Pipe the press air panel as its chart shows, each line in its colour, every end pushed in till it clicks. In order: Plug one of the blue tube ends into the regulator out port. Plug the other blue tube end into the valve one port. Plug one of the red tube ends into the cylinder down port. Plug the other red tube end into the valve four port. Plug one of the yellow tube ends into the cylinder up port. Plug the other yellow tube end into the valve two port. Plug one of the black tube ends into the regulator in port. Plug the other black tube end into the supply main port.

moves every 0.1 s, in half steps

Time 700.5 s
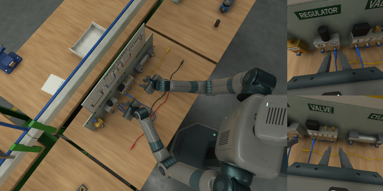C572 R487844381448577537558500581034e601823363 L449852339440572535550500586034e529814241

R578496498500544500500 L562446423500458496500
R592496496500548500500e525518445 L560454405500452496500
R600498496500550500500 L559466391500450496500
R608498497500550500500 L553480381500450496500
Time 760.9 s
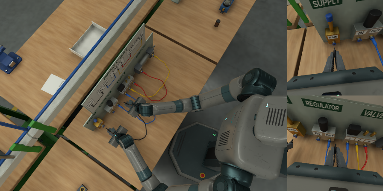C572 R460847343446577534554500584011e576818336 L430855298446577535554500584010e516806205

hold
R504498502 L504496504
L504496506
hold
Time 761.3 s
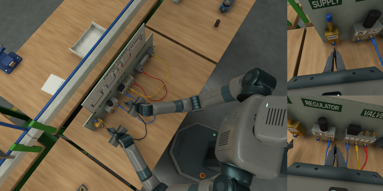C572 R460847343446577535554500584011e576818336 L430854299446577535554500584010e516806205

hold
hold
R502498502 L496498504
L488498508
L484498510
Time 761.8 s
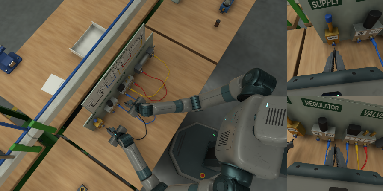C572 R460847343446577535554500584011e576818336 L430855299446577535554500584010e515806206

L486498510
L492498508
L496498508
L496496506
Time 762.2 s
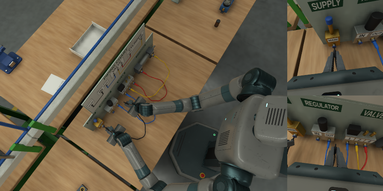C572 R460847344446577535554500584011e576818336 L427855300446577535554500584010e514805208

L494498506
L492498506e486490508
L492496508e486490510
L490494510
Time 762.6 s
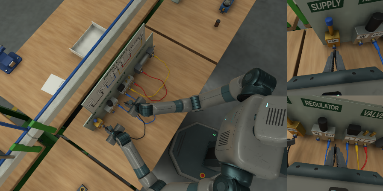C572 R460847343446577535554500584011e576818336 L426855301446577534554500584010e513804209

L486494512
L482494514
L482494514
L480494516
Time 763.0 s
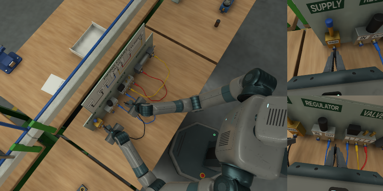C572 R460847343446577535554500584011e576818336 L425855302447578534554500584010e511803211

L478494517
hold
L488494512
L498496504
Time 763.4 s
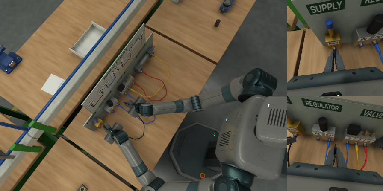C572 R460847343446577535554500584011e576818336 L424855302447578533554500584010e510802212

L508496496
L510496496
hold
L510496498
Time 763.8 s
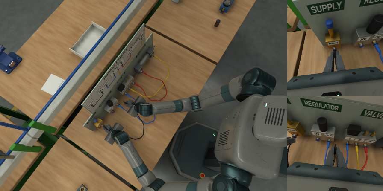C572 R459847344447577534554500584011e576818336 L424855302446577535554500584010e512803211

hold
hold
hold
L508496500500502498520
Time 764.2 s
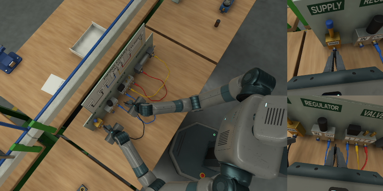C572 R460847344447577534554500584011e576818336 L424855302445576535554500584010e512804210

L506496500
L504494500
L502492498500500500504
R498500496 L516476486
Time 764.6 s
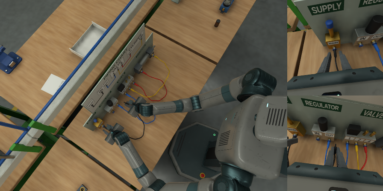C572 R460847343446577535554500584011e577818336 L425854302446576535555500584034e512803210

R494500486 L531456469
R481502456 L524444437
R468502423e455476473 L502444412
R450512399e435462474 L471456393
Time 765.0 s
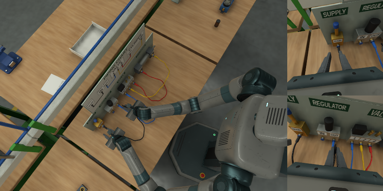C572 R456848336446577535554500584011e574817333 L427846292446576535554500584034e513802201

R440520395e422452486 L451472393
R442534429e432456490 L452484415
R453538465e448466495 L465490443
R472530495 L485492474
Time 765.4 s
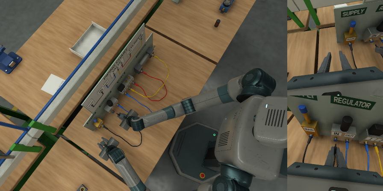C572 R446853324447577535555499584011e563810331 L419843278446577535555499584034e511797190

hold
R500502502
hold
L502498498
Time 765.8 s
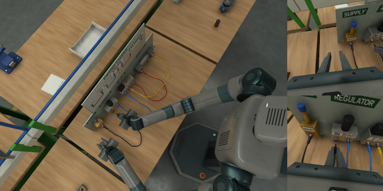C572 R446855324446577534554500584011e562809331 L419843277446576535554500584034e510796189

hold
hold
hold
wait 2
R494498506502500504500
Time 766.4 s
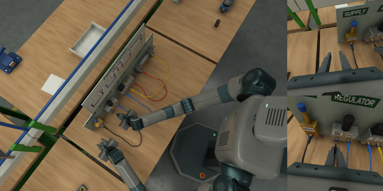C572 R446855324446577535554500584011e562809331 L419843277446576535554500584034e511796189

R486498512504502506500
R484498514504502506500
R486496512
R492498508
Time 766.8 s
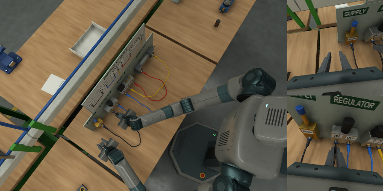C572 R443855326445575537555500584011e561809331 L419843277446577535554500584034e511796189

R494496506
R496496504
R496496506
R494498508
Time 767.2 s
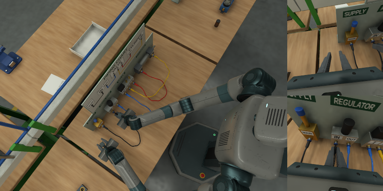C572 R442854327445575536555500584011e560808331 L419843277446576535554500584034e511796189

R492498510
R488498512
R484498514
R482498516
